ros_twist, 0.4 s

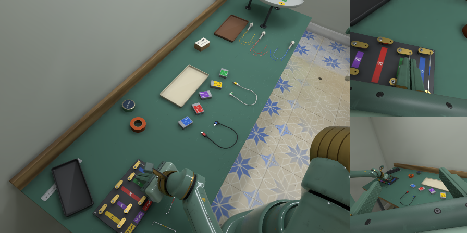R 386 -106 384, 22 97 -7, 98 -21 6, 110. L 281 569 33, 54 49 -69, 66 -75 -2, 1. Camera -29 621 778, 56 -24 -80, -28 -96 9

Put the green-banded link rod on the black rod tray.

right_twist: {linear: {x: 0.000, y: 0.000, z: 0.000}, angular: {x: 0.00, y: 0.00, z: 0.00}}
right_gripper: {position: 0.110}
left_twist: {linear: {x: 0.001, y: 0.000, z: 0.015}, angular: {x: 0.00, y: 0.00, z: 0.00}}
left_gripper: {position: 0.000}
